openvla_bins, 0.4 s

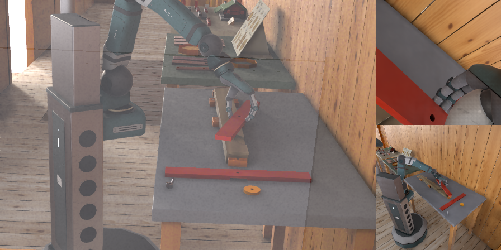R 162 -29 1883, -9 98 16, 91 15 -38, 43, tips 16 18 124, 21 75 126, 4 78 125. Base. Camera 1509, 5 -94 -32

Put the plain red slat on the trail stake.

120 140 140 130 131 126 75 128 128 128 128 128 128 128 128 128 128 128 128
